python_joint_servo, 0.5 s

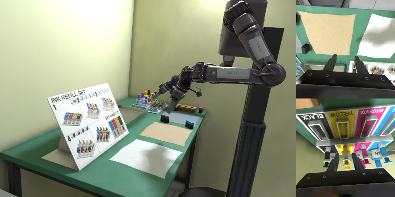R joints -3 16 -4 77 -6 -28 20, 565 -310 87, 70 -4 -71, 5 100 0, 40. L joints -39 14 10 127 -40 -62 39, 319 252 171, 34 -3 -94, 8 100 0, 55. Torso joints 945. Base. Camera 106 1344 499, 29 -93 -25, -94 -32 9
right.servo_j([-0.045, 0.282, -0.074, 1.345, -0.113, -0.495, 0.348])
right.gripper.move(0.040)
left.servo_j([-0.675, 0.247, 0.176, 2.208, -0.700, -1.080, 0.681])
left.gripper.move(0.055)
torso.move(0.945)
base.move(0.000, 0.000, 0.000)

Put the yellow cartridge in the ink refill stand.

right.servo_j([-0.111, 0.293, -0.056, 1.452, -0.120, -0.537, 0.362])
left.servo_j([-0.673, 0.246, 0.176, 2.207, -0.701, -1.081, 0.682])
